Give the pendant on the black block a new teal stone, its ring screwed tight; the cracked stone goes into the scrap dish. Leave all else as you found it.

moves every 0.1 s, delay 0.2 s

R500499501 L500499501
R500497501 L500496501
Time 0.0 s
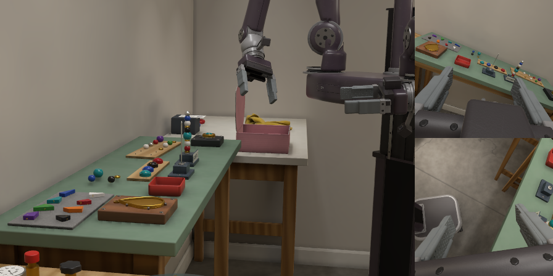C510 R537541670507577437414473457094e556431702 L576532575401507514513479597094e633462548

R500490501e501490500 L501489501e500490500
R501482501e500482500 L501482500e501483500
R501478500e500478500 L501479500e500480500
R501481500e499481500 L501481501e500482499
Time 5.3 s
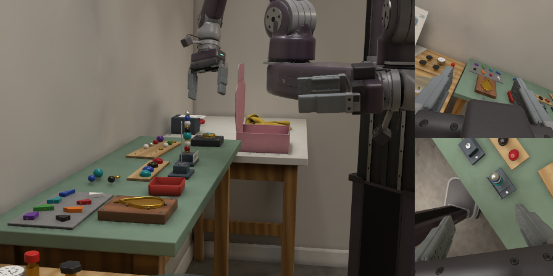C510 R499541669497594466425520563094e522429656 L538522493401507514512479597094e595452466

R502516560511523491500
R502518559511525491500
R502520558511527492500
R502522558512528494500
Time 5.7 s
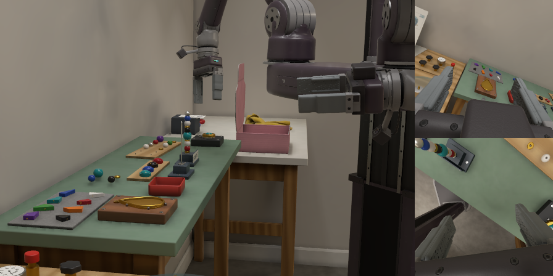C510 R500548695501598480454519587094e520439667 L538522493401507514512479597094e595452466

R502525557511531496500
R501527554511535498500
R501525547509535499500
R500520538508531501500
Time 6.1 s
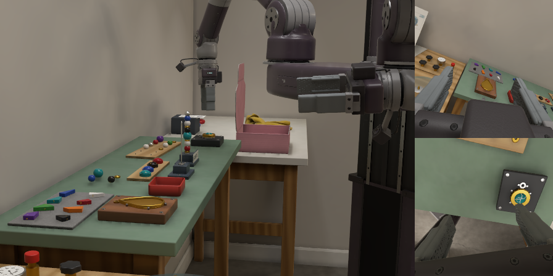C510 R500559719502600493499507600094e520453677 L538522493401507514512479597094e595452466

R501514527506525501500
R501508517504517501500
R500503508502509501500
R500501501501503500500
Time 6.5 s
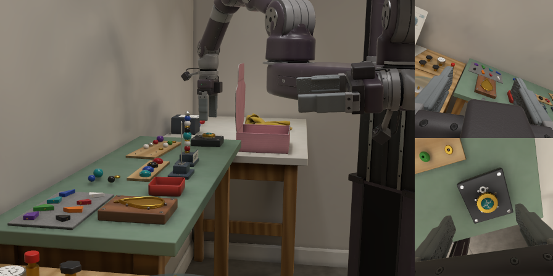C510 R501566731500600499536501593094e521463682 L538522493401507514512479597094e595452466

hold
R500499499
R501501499500500500460
R501511499
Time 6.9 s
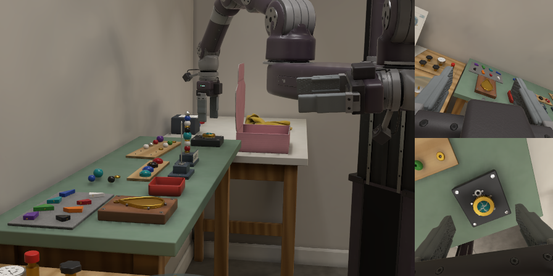C510 R500567732500600500538500592094e521464682 L538522493401507514512479597094e595452466

R502522498
R502525498
R501522498
R501517499
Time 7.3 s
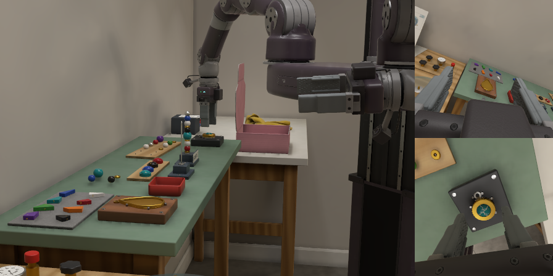C510 R501574732500600500538500592054e520470684 L538522493401507514512479597094e595452466

R501512499
hold
R500501499
hold
